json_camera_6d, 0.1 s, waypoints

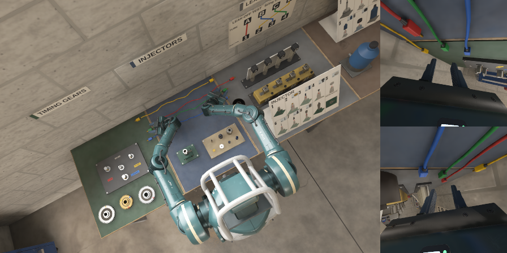R 203 -221 1590, 49 -60 63, -86 -44 26, 37. L -242 11 1585, -74 13 66, -7 96 -27, 36. Base. Camera 1535, -14 -28 -95
{"right": {"position": [0.203, -0.221, 1.590], "rotation": [-0.121, 0.667, 0.736, -0.861, -0.439, 0.257], "gripper": 0.037}, "left": {"position": [-0.242, 0.011, 1.585], "rotation": [0.669, 0.243, 0.702, -0.065, 0.961, -0.270], "gripper": 0.036}, "base": [0.000, 0.000, 0.000]}

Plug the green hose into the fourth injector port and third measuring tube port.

{"right": {"position": [0.222, -0.238, 1.626], "rotation": [-0.119, 0.668, 0.735, -0.862, -0.437, 0.258], "gripper": 0.037}, "left": {"position": [-0.258, 0.017, 1.619], "rotation": [0.669, 0.243, 0.702, -0.066, 0.961, -0.269], "gripper": 0.036}, "base": [0.000, 0.000, 0.000]}
